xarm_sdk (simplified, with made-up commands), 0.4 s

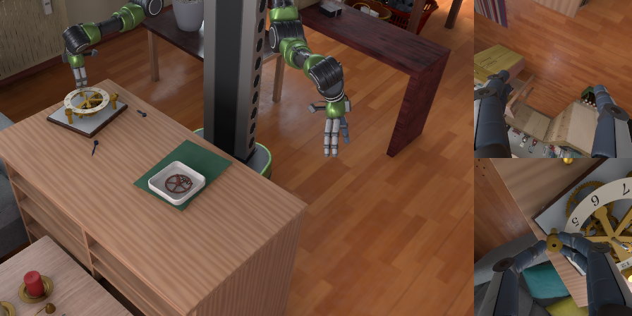R 478 -365 883, 1 -1 -100, 54 84 0, 16, tips 0 -17 144, 12 15 146, -12 16 146. L 532 685 1056, 33 34 -88, -94 6 -33, 126, tips 0 75 145, 12 -74 147, -12 -74 147. Base. Camera 1762 930 2073, -67 -32 -67, -46 89 4
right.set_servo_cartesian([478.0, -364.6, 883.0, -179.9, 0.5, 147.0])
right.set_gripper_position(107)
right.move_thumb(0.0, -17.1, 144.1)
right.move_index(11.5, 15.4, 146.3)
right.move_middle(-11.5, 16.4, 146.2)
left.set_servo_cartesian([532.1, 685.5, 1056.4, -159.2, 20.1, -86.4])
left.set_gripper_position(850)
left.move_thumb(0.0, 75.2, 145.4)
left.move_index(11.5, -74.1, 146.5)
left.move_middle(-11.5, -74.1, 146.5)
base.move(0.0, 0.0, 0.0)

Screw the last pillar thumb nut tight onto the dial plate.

right.set_servo_cartesian([478.3, -365.0, 882.9, -180.2, 0.1, 182.3])
right.set_gripper_position(183)
right.move_thumb(0.0, -23.6, 144.2)
right.move_index(11.5, 22.0, 146.5)
right.move_middle(-11.5, 22.6, 146.3)
left.set_servo_cartesian([531.5, 685.2, 1056.9, -159.2, 20.1, -86.4])
base.move(0.0, -0.1, 0.0)
